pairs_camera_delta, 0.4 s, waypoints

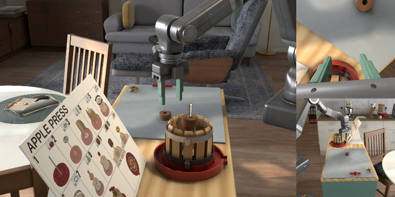R 72 0 1173, 2 93 35, 84 -21 51, 56. Base. Camera 561, -1 -93 -36

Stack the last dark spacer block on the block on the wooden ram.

position x=-11 y=+12 z=+144 rotation rx=+0.7 ry=+1.7 rz=+1.2 | base forward=+0 left=+0 turn_left=+0.0
